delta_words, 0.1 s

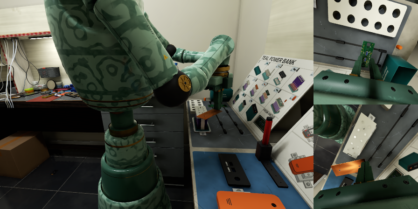R 221 231 595, 2 100 -1, 79 -1 61, 0. L 320 287 872, 1 100 0, 15 0 99, 22. Base. Camera 338, -2 33 94, 100 6 0

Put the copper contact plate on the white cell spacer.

R left 13 up 1 away 35 ccw 14 tipleft 1 L right 0 B500500500
